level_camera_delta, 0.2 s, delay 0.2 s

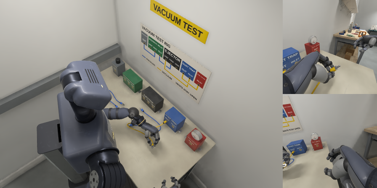R 154 1111 268, -4 67 74, 98 -13 17, 26, tips 15 26 125, 24 67 125, 6 68 125, -10 40 66, -21 39 60. L 78 1129 486, 10 73 -67, -98 17 4, 7, tips 15 -34 124, 23 -58 126, 5 -55 125, -10 -43 56, -22 -42 51. Base. Camera 1246, 1 79 61, 100 -1 0

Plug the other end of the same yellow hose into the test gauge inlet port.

R500500500500500500499t500500500i500500500m500499500l500500500 L505501498499486509493t503476491i498514495m500512494r500500500l500500500 B500500500
